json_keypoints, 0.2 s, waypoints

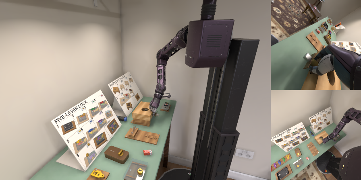R 266 -178 74, 19 -7 -98, 40 92 1, 12, tips 13 23 105, 13 57 105, 5 38 53, -9 35 47, -18 35 43. Base. Camera 433 805 652, -3 -93 -37, -100 4 -2
{"arm": {"points": [242.4, -169.5, 191.6, 259.3, -192.6, 73.9, 272.1, -163.4, 74.4], "thumb": [13.3, 22.7, 104.5], "index": [13.0, 56.8, 105.1], "middle": [5.0, 37.6, 52.7], "ring": [-8.8, 35.4, 47.0], "little": [-18.2, 34.8, 42.6]}, "base": [0.0, 0.0, 0.000]}

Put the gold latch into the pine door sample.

{"arm": {"points": [242.4, -169.6, 191.6, 257.4, -197.2, 74.0, 274.1, -159.0, 74.5], "thumb": [13.3, 15.8, 104.6], "index": [13.0, 62.7, 105.2], "middle": [5.0, 37.6, 57.7], "ring": [-7.8, 33.4, 50.0], "little": [-18.2, 33.8, 46.6]}, "base": [-0.2, 0.1, 0.000]}
